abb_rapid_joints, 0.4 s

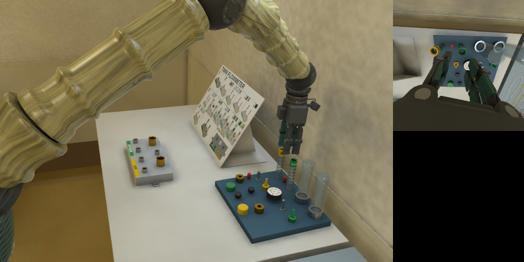R joints 128 21 6 73 -22 -56 48, 891 -427 184, -1 0 -100, -75 -66 1, 39. Torso joints 691. Base. Camera -102 -822 743, 71 54 -45, 62 -78 3
MoveAbsJ [127.8,21.3,6.1,73.1,-21.8,-56.0,47.9], vmax, fine, tool0;
g_MoveTo 39.2;
Set_torso [691.2];
Set_base [0.0,0.0,0.0];

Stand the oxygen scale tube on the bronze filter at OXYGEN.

MoveAbsJ [125.9,22.4,6.2,69.7,-22.1,-57.1,46.2], vmax, fine, tool0;
